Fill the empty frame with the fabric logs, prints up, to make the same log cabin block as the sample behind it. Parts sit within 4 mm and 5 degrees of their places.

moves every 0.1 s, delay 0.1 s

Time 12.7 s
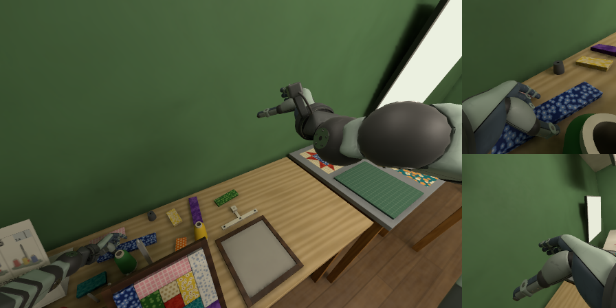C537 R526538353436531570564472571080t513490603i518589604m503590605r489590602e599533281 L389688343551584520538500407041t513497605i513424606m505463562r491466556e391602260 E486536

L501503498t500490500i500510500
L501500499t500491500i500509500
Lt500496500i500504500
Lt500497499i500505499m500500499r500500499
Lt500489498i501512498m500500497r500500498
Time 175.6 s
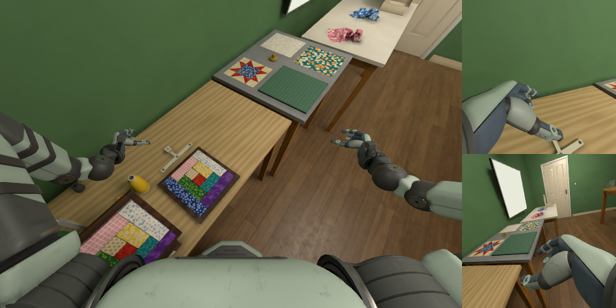C558 R596624346443546568576500564033t513507605i513570606m505536562r492534555e624552257 L415629350553556564577500437052t513505605i513417605m506463562r492466555e406540289 E500558

L476490488506501495500
L489495494
hold
hold
L500500499
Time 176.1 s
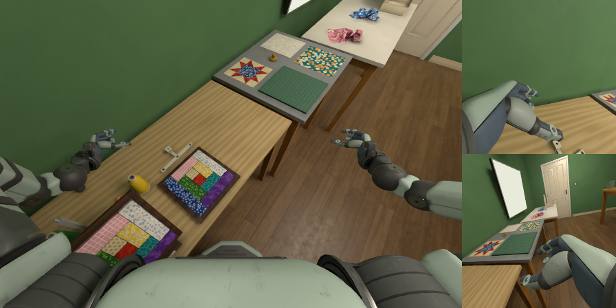C558 R596624346443547568576500564033t513507605i513570606m505536562r492534555e624553257 L404624345557547567576500435052t513505605i513417605m506463562r492466555e396542282 E500558

hold
hold
hold
hold
hold
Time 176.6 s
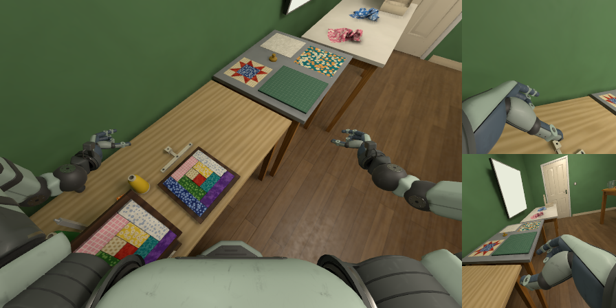C558 R596624346443547568576500564033t513507605i513570606m505536562r492534555e624553257 L404624345557547568576500435052t513505605i513417605m506463562r492466555e396543281 E500558

hold
L500499499
hold
hold
hold
